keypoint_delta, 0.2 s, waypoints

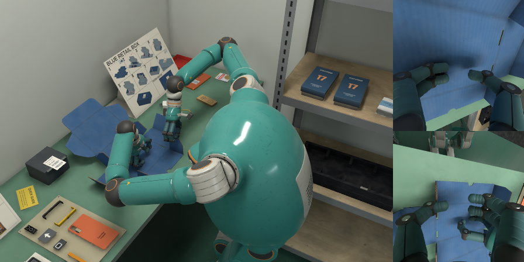R -104 1108 1297, -5 92 -39, -33 -38 -86, 32, tips 0 -26 130, 12 24 131, -12 24 130. L -227 1187 1286, 18 92 35, 46 -39 79, 32, tips 0 25 130, 12 -24 131, -12 -23 131. Base. Camera 1201, 0 63 78, 100 1 0

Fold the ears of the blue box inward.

R528524483518500496512496490t500500501i500501500m500501501 L498513498507494507503501501t500501500i500497501m500499502 B500500500
